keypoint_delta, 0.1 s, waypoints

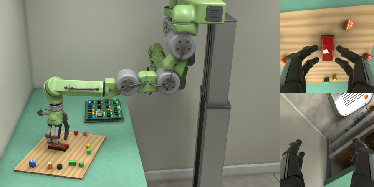R 100 762 2021, 0 100 0, -54 0 -84, 126, tips 18 -74 147, 18 74 147, -18 74 147, -18 -74 147. L -354 753 1327, 0 100 0, 27 0 96, 45, tips 18 30 147, 18 -31 147, -18 -30 146, -18 30 146. Base. Camera 805, 1 37 93, 100 -2 0

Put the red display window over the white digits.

R500500500498500501502500499 L501521500498500494502501509t500497499i500504499m500503500r500497499 B500500500
